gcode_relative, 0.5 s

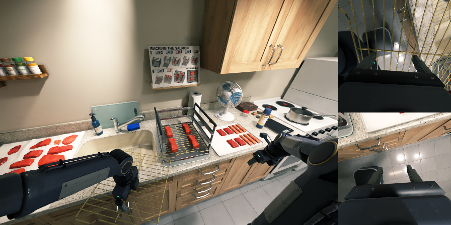R 376 -551 314, 26 0 -97, 0 -100 0, 68. L 314 122 323, 0 0 -100, 94 -33 0, 104. Base. Head -8 32. Camera 60 -13 888, 84 -12 -53, -14 -99 0

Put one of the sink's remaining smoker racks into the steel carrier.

T1 G91 G1 X0.0 Y-0.3 Z-0.1
T2 G91 G1 X-34.5 Y-93.1 Z0.6 A0.2 B0.1 C13.5 S94.2
